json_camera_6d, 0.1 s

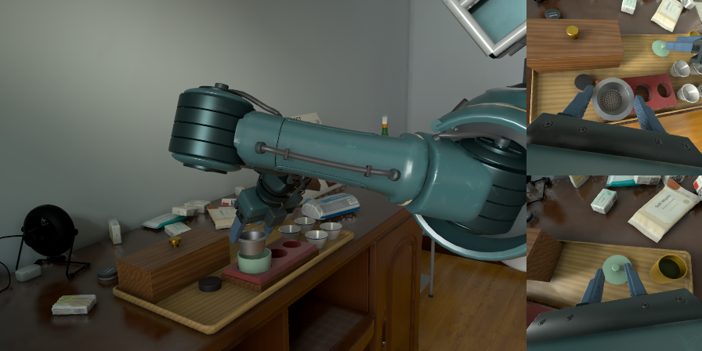R -4 108 1205, -63 69 36, 29 -23 93, 36. L -23 114 939, -32 66 68, 83 -16 54, 72. Base. Camera 438, -4 -97 -22
{"right": {"position": [-0.004, 0.108, 1.205], "rotation": [-0.725, -0.686, 0.056, 0.288, -0.228, 0.930], "gripper": 0.036}, "left": {"position": [-0.023, 0.114, 0.939], "rotation": [-0.460, -0.736, 0.497, 0.830, -0.157, 0.535], "gripper": 0.072}, "base": [0.000, 0.000, 0.000]}

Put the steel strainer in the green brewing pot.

{"right": {"position": [-0.004, 0.107, 1.205], "rotation": [-0.725, -0.686, 0.056, 0.287, -0.228, 0.930], "gripper": 0.036}, "left": {"position": [-0.020, 0.116, 0.959], "rotation": [-0.459, -0.737, 0.495, 0.830, -0.157, 0.535], "gripper": 0.069}, "base": [0.000, 0.000, 0.000]}
